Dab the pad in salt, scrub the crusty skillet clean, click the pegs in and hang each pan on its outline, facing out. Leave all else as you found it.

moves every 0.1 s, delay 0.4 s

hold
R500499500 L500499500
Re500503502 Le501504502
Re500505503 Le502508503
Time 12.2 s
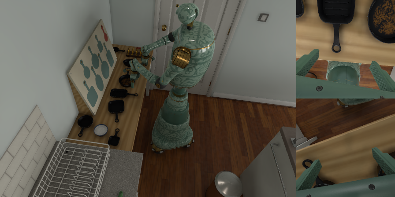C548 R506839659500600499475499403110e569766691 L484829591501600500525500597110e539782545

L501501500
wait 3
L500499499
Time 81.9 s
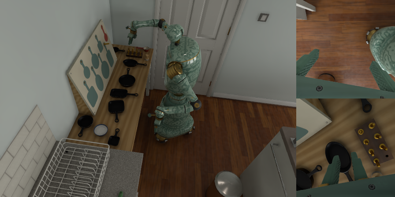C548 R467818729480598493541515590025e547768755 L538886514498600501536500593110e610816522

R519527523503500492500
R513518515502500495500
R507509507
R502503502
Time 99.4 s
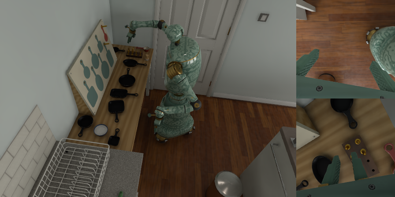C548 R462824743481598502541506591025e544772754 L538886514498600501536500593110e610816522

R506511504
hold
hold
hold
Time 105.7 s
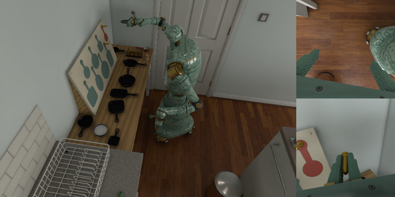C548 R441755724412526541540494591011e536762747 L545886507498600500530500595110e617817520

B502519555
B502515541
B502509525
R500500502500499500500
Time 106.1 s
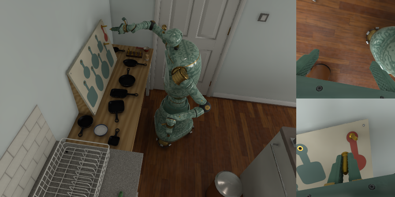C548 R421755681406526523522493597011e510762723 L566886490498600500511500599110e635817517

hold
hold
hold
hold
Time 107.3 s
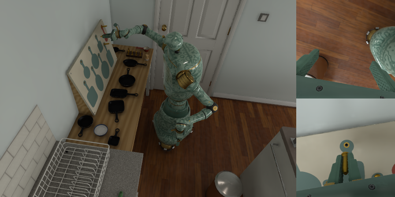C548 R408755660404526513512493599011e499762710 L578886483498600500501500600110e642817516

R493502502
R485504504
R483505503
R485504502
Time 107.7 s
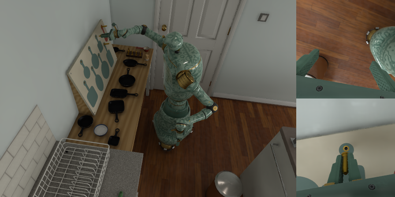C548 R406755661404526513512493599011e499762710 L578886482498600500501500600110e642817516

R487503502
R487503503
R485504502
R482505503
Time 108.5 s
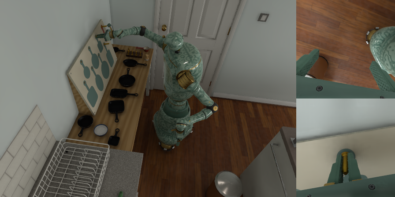C548 R396758662404526513512493599011e495763706 L579886482498600500501500600110e642816516

R496501501
hold
R497501501
R500500500
R503499500
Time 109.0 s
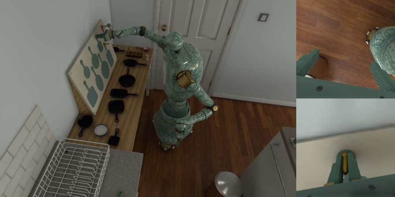C548 R395758662404526513512493599011e495763706 L578886483498600500501500600110e642817516

hold
hold
hold
R502499500500500500514
R501499500
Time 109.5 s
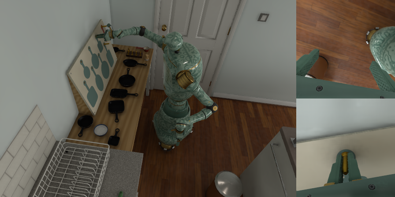C548 R395758662404526513512493599011e496763706 L578886482498600500501500600110e642817516

R500500500
R501500500
R509497499
R520493497
R533490496
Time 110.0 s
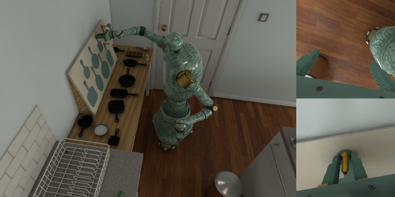C548 R395758663404526513512493599025e496763706 L578886483498600500501500600110e642817516

R542492498500501498500
R542504511499503494500e518495518
R538519525498505489500
R533529535497507485500
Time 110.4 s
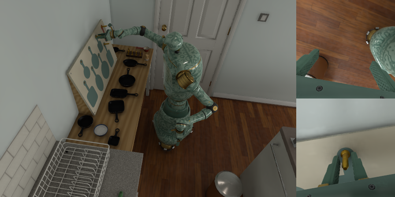C548 R401756662404526513512493599025e498763709 L578886483498600500501500600110e642817516

R529533539497507483500
R527534541496508483500
R526534541495508483500
R524534542495508483500
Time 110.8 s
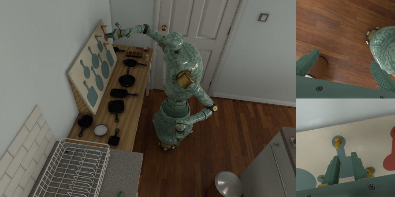C548 R418760668408535517516494599025e507763718 L578886482498600500501500600110e642816516

R522534542495508483500
R521534542494508483500
R520534541494508483500
R519535541494508484500
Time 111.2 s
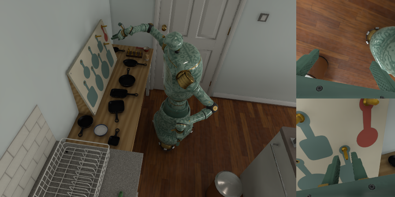C548 R429774685421557523525495597025e518765725 L578886482498600500501500600110e642816516

R518535541493508484500
R518536541492508485500
R517536540492507485500
R516536538493507486500
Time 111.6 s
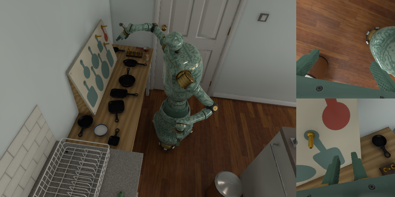C548 R437789702440576526535496594025e527767730 L578886483498600500501500600110e642816516

R516536537492507486500
R516537537492507487500
R516538536492507487500
R516539534492507488500
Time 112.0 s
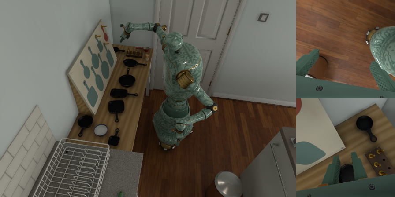C548 R445804719461590521544497590025e533768732 L578886483498600500501500600110e642816516

R515538532492506489500
R515537530492506489500
R514534528493506491500
R511526521495504493500
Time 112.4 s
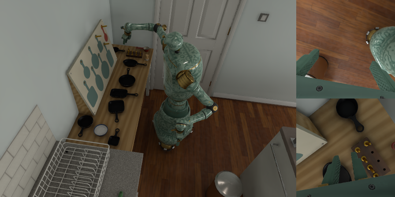C548 R451820735482597513553499585025e534769732 L578886483498600500501500600110e642816516

R508517514496502495500
R504508506
R502502502500501500500
hold
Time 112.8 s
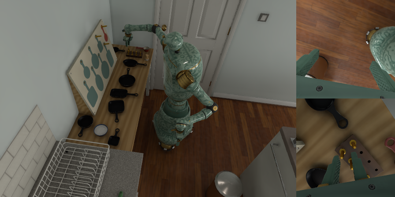C548 R457834746496600503559500581025e530770731 L578886483498600500501500600110e642816516

hold
R499509501
R499519502
R499527501
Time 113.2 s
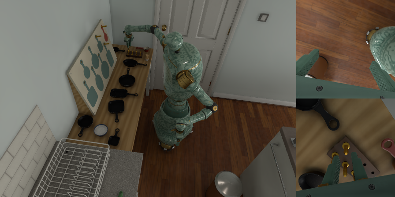C548 R459839750500600500561500579025e528772730 L578886483498600500501500600110e642816516

R500529500
R500526500500500500500
R500520500
R500512500
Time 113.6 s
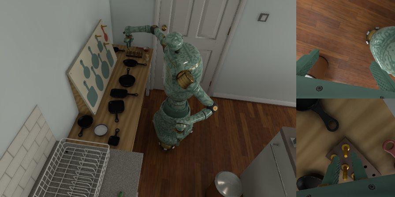C548 R459844750500600500561500579025e526773729 L578886483498600500501500600110e642816516

hold
hold
R500499500500500500475
R500499500
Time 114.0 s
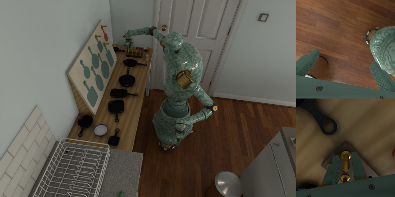C548 R459855750500600500561500579025e523776728 L578886483498600500501500600110e642816516

hold
hold
R500499500
R500492500
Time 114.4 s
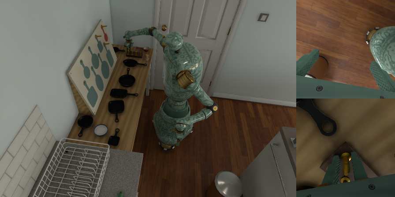C548 R458855750500600500561500579011e523776728 L578886482498600500501500600110e642816516

R498481499500500501500
R492471493501500504500
R483465485501500509500
R476463478502500512500
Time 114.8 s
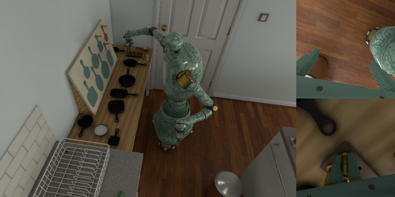C548 R458854750500600500561500579011e524775728 L578886483498600500501500600110e642817516

R472463473502500514500
R472464468502500516500
R474465465501500517500
R477467461501500517500
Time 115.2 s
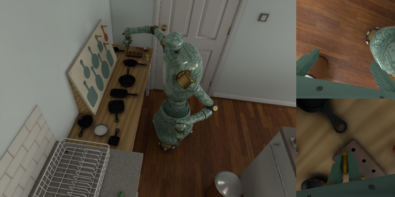C548 R452840745489599502561505579011e528772730 L578886483498600500501500600110e642816516

R480470458502500516500
R481472455502499516500
R484474454502499516500
R486477452502500515500
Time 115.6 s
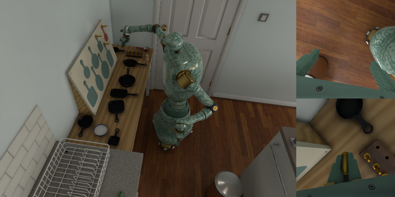C548 R441826730466594505558517579011e532770732 L578886483498600500501500600110e642816516

R487479450502500515500
R488481450502500515500
R489482449501500515500e484500494 Le500500499
R489482449501500514500e478499491
